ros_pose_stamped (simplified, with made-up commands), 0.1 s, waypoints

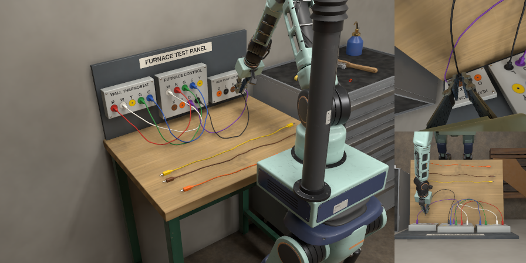R 656 -187 122, 56 -10 -82, 17 99 -1, 11. Base. Camera -622 742 785, 77 -42 -48, -51 -86 -6
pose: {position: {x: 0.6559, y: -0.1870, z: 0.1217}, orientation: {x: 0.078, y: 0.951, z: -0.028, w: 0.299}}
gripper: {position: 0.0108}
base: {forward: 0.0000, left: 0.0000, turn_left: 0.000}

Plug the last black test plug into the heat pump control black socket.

pose: {position: {x: 0.6812, y: -0.1826, z: 0.0944}, orientation: {x: 0.003, y: 0.953, z: 0.002, w: 0.304}}
gripper: {position: 0.0000}
base: {forward: 0.0004, left: -0.0001, turn_left: 0.000}
